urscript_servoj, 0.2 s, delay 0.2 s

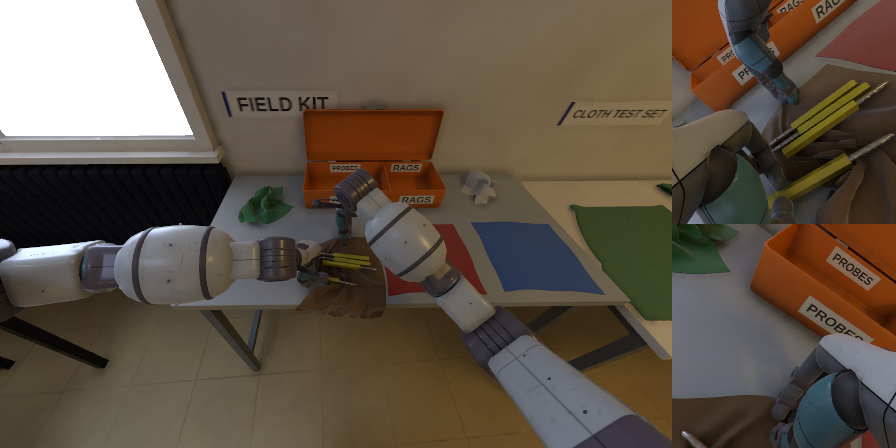R joints 61 17 -41 96 23 -96 41, 734 -26 843, -24 0 -97, 97 0 -24, 5, tips 21 45 153, 30 71 155, 6 71 155. L joints 89 47 -95 123 27 -68 77, 600 75 826, -1 0 -100, -98 22 1, 1, tips 25 -42 133, 27 -70 136, 8 -55 79. Torso joints 482. Base. Head 0 45. Camera 196 0 1447, 71 0 -71, 0 -100 0
servoj([1.0584, 0.2999, -0.7168, 1.6836, 0.3952, -1.6758, 0.7228]) # right
rq_move(243) # right
set_thumb([0.021, 0.045, 0.153]) # right
set_index([0.030, 0.071, 0.155]) # right
set_middle([0.006, 0.071, 0.155]) # right
servoj([1.5464, 0.8266, -1.6661, 2.1447, 0.4761, -1.1789, 1.3360]) # left
rq_move(254) # left
set_thumb([0.025, -0.042, 0.133]) # left
set_index([0.027, -0.070, 0.136]) # left
set_middle([0.008, -0.055, 0.079]) # left
set_torso([0.482])
set_base([0.000, 0.000, 0.0000])
set_head([0.0012, 0.7864])

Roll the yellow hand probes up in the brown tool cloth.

servoj([1.0583, 0.3004, -0.7174, 1.6810, 0.3948, -1.6751, 0.7218]) # right
rq_move(241) # right
set_index([0.030, 0.073, 0.155]) # right
set_middle([0.005, 0.070, 0.155]) # right
servoj([1.5412, 0.8022, -1.6610, 2.1430, 0.4720, -1.2013, 1.3451]) # left
rq_move(255) # left
set_thumb([0.025, -0.046, 0.131]) # left
set_index([0.028, -0.065, 0.134]) # left
